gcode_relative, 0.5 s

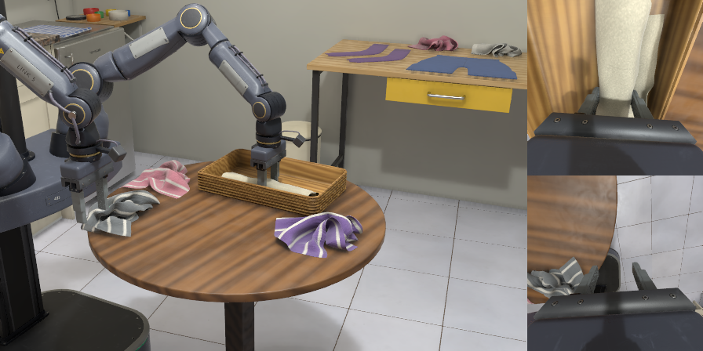R 399 -200 132, 0 0 -100, 5 -100 0, 62. L 567 296 24, 0 0 -100, -6 -100 0, 54. Camera 1275 -1134 731, -42 82 -39, 89 45 0

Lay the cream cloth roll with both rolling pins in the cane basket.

T2 G91 G1 X0.2 Y3.5 Z9.0 A0.0 B0.0 C0.0 S49.0
